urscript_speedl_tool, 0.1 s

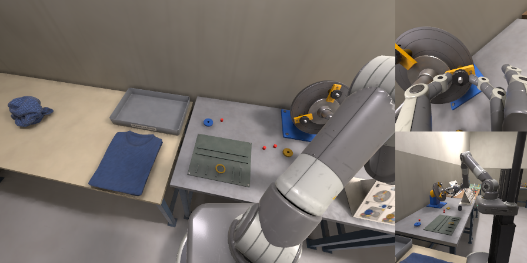R 656 648 494, 19 42 89, 63 64 -44, 34, tips 0 -31 176, 30 98 175, 0 26 178, -30 97 175. Base. Head 0 54. Camera 1694, 0 81 59, 100 0 0

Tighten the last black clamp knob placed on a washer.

speedl(in_tool([-0.004, 0.006, -0.001, 0.01, 0.02, 1.80]), a=5)
rq_move(222)
set_thumb([0.000, 0.000, 0.000])
set_index([0.000, 0.000, 0.000])
set_middle([0.000, 0.000, 0.000])
set_ring([0.000, 0.015, -0.008])
set_base([0.000, 0.000, 0.00])
set_head([0.00, 0.00])
